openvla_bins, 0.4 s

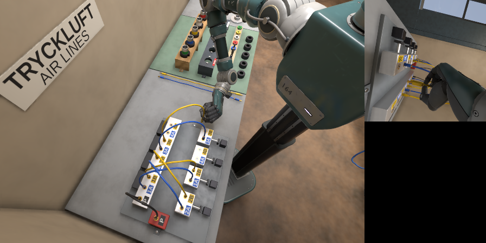R 84 -15 780, -84 52 18, 34 74 -57, 0, tips 18 37 107, 19 53 109, 6 43 70, -10 41 63, -22 40 57. Base. Camera 821, 2 -48 -88

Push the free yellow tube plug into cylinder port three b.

144 151 133 128 144 157 0 128 128 128 128 128 128 128 128 128 128 128 128 128 128 128 128 128 128
